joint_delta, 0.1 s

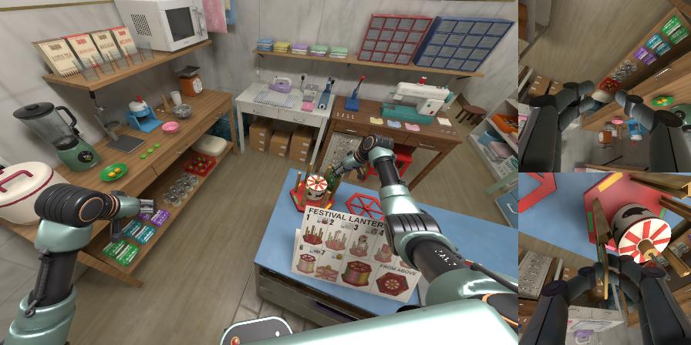R joints 37 30 59 38 -83 -112, 643 -457 195, 33 16 -93, -14 98 11, 0, tips 0 -8 144, 12 7 146, -12 7 146. L joints 8 31 133 30 -105 -69, 483 304 316, 50 0 -87, 0 100 0, 26, tips 0 22 145, 12 -21 147, -12 -20 146. Torso joints 842. Base. Camera 133 -12 804, 68 -10 -73, -15 -99 0

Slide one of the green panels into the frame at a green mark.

R493493476497530486500t500527483i500477487m500477487 Lt500500500i500499499m500500500 B500500500
